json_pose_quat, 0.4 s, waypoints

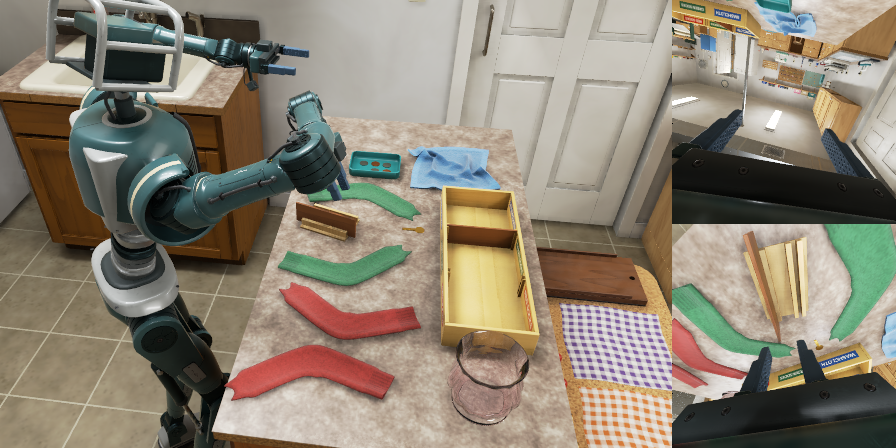R 415 -235 123, 24 -34 -91, 82 57 0, 36. L 536 190 250, 69 -72 -1, 72 69 1, 110. Base. Camera -170 -1175 900, 41 67 -62, 86 -51 1
{"right": {"position": [0.415, -0.235, 0.123], "rotation": [0.186, 0.451, 0.867, -0.097], "gripper": 0.036}, "left": {"position": [0.536, 0.190, 0.250], "rotation": [0.650, 0.282, 0.652, -0.271], "gripper": 0.110}, "base": [0.000, 0.000, 0.000]}

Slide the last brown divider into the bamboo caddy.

{"right": {"position": [0.385, -0.208, 0.117], "rotation": [0.181, 0.466, 0.860, -0.100]}}
